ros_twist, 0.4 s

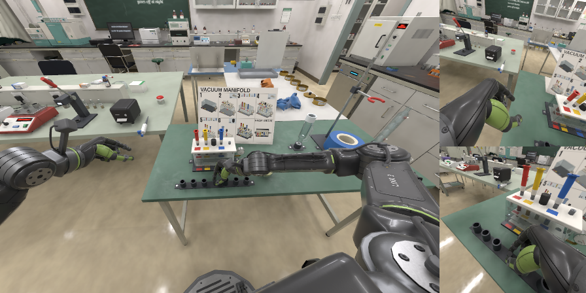R 451 -129 30, -4 50 -87, 100 7 0, 2, tips 15 33 124, 16 56 126, 6 44 70, -9 40 62, -21 39 56. L 534 151 203, 18 -69 -71, -97 -25 0, 20, tips 15 -22 125, 15 -72 126, 6 -44 74, -10 -40 66, -21 -39 60. Base. Head -19 42. Camera 101 -27 549, 70 -24 -67, -32 -95 0

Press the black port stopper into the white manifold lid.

right_twist: {linear: {x: 0.002, y: -0.002, z: 0.053}, angular: {x: 0.00, y: 0.00, z: -0.04}}
right_gripper: {position: 0.000}
right_thumb: {thumb_x: 0.001, thumb_y: -0.003, thumb_z: 0.001}
right_index: {index_x: 0.000, index_y: 0.000, index_z: 0.000}
right_middle: {middle_x: 0.000, middle_y: 0.000, middle_z: -0.008}
right_ring: {ring_x: -0.001, ring_y: 0.001, ring_z: -0.006}
right_little: {little_x: -0.001, little_y: 0.001, little_z: -0.007}
left_twist: {linear: {x: 0.000, y: 0.000, z: 0.000}, angular: {x: 0.00, y: 0.00, z: 0.00}}
left_gripper: {position: 0.020}
left_thumb: {thumb_x: 0.000, thumb_y: 0.000, thumb_z: 0.000}
left_index: {index_x: 0.000, index_y: 0.000, index_z: 0.000}
left_middle: {middle_x: 0.000, middle_y: 0.000, middle_z: 0.000}
left_ring: {ring_x: 0.000, ring_y: 0.000, ring_z: 0.000}
left_little: {little_x: 0.000, little_y: 0.000, little_z: 0.000}
cmd_vel: {linear: {x: 0.000, y: 0.000}, angular: {z: 0.000}}
head: {pan: 0.00, tilt: 0.00}
